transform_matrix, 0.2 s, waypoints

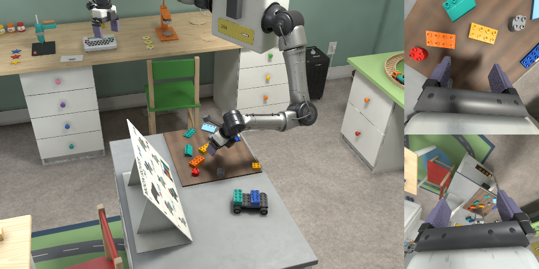R 526 -347 438, 6 10 -99, -97 -22 -8, 94. L 436 226 84, 2 -43 -90, -100 -4 -1, 77. Base. Camera 1530 1174 1206, -58 -55 -59, -69 72 1
right matrix: 0.227 -0.972 0.059 0.526 -0.970 -0.221 0.098 -0.347 -0.082 -0.080 -0.993 0.438; gripper: 0.094
left matrix: 0.030 -0.999 0.021 0.436 -0.903 -0.036 -0.429 0.226 0.430 -0.006 -0.903 0.084; gripper: 0.077
base: 0.000 0.000 0.000

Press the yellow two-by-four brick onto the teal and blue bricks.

right matrix: 0.227 -0.972 0.060 0.526 -0.970 -0.221 0.098 -0.347 -0.082 -0.080 -0.993 0.437
left matrix: -0.025 -1.000 -0.005 0.421 -0.903 0.025 -0.430 0.182 0.430 -0.006 -0.903 0.081
